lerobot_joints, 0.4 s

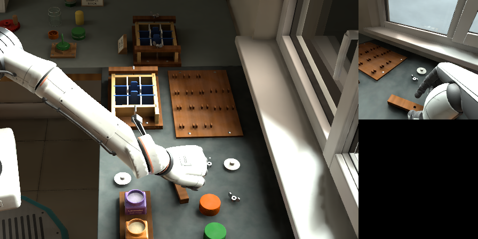R joints 41 25 92 32 69 -77, 620 -241 39, 0 45 -89, 100 0 0, 18, tips 21 38 177, 23 94 178, 8 62 105, -14 57 94, -30 55 85. Torso joints 278. Base. Camera 273 -1226 1131, 25 72 -65, 96 -28 5
{"j1.pos": 41.4, "j2.pos": 24.7, "j3.pos": 92.3, "j4.pos": 32.2, "j5.pos": 69.2, "j6.pos": -77.5, "grip.pos": 13, "thumb_x.pos": 21.0, "thumb_y.pos": 38.2, "thumb_z.pos": 176.9, "index_x.pos": 23.0, "index_y.pos": 94.2, "index_z.pos": 178.5, "middle_x.pos": 8.2, "middle_y.pos": 61.6, "middle_z.pos": 105.1, "ring_x.pos": -14.3, "ring_y.pos": 57.0, "ring_z.pos": 93.9, "little_x.pos": -30.2, "little_y.pos": 55.2, "little_z.pos": 84.7, "t1.pos": 278.2, "forward.pos": 0.0, "left.pos": 0.0, "turn_left.pos": 0.0}

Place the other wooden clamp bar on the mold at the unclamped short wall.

{"j1.pos": 41.4, "j2.pos": 25.0, "j3.pos": 93.2, "j4.pos": 33.3, "j5.pos": 67.8, "j6.pos": -77.8, "grip.pos": 13, "thumb_x.pos": 21.1, "thumb_y.pos": 38.4, "thumb_z.pos": 176.9, "index_x.pos": 22.8, "index_y.pos": 94.2, "index_z.pos": 178.5, "middle_x.pos": 8.7, "middle_y.pos": 61.4, "middle_z.pos": 105.1, "ring_x.pos": -14.4, "ring_y.pos": 57.2, "ring_z.pos": 93.9, "little_x.pos": -29.8, "little_y.pos": 55.2, "little_z.pos": 84.2, "t1.pos": 278.2, "forward.pos": 0.2, "left.pos": 0.0, "turn_left.pos": 0.0}
